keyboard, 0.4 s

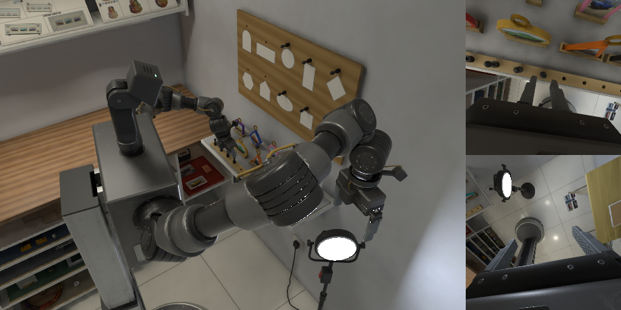R 271 690 590, 0 100 0, 37 0 -93, 110. L -36 1127 1384, 25 95 17, 55 1 -83, 28. Base. Camera 1209, -2 63 77, 100 3 0

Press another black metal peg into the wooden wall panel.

L> d10 f35 w6 x5
